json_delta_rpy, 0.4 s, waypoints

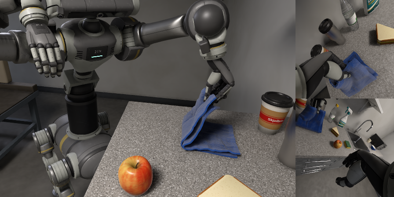R 487 -231 1112, 0 0 -100, 100 0 0, 40, tips 13 13 104, 18 66 105, 3 66 105, -10 66 102, -23 68 92. L 752 91 1051, -23 -22 -95, -70 -64 32, 2, tips 13 -31 106, 18 -45 106, 7 -45 106, -10 -38 102, -23 -40 92. Camera 1056 -369 1300, -70 56 -44, 61 79 4

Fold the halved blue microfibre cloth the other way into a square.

{"right": {"position": {"x": -0.3, "y": 0.1, "z": 0.4}, "thumb": {"thumb_x": -0.1, "thumb_y": 0.1, "thumb_z": 0.0}, "index": {"index_x": 0.2, "index_y": 0.7, "index_z": 0.2}, "middle": {"middle_x": 0.0, "middle_y": 0.1, "middle_z": 0.0}, "ring": {"ring_x": 0.4, "ring_y": 0.2, "ring_z": 0.1}, "little": {"little_x": 0.1, "little_y": 0.2, "little_z": 0.0}}, "left": {"position": {"x": -6.5, "y": -7.5, "z": 2.6}, "rotation": {"roll": 0.3, "pitch": -0.5, "yaw": 0.0}, "grip": 0.00, "thumb": {"thumb_x": 4.0, "thumb_y": -38.2, "thumb_z": -21.5}, "index": {"index_x": -2.2, "index_y": 21.4, "index_z": -10.4}, "middle": {"middle_x": -2.9, "middle_y": 12.2, "middle_z": -6.8}, "ring": {"ring_x": 0.2, "ring_y": 0.7, "ring_z": 0.6}, "little": {"little_x": -0.1, "little_y": 0.0, "little_z": 0.0}}}
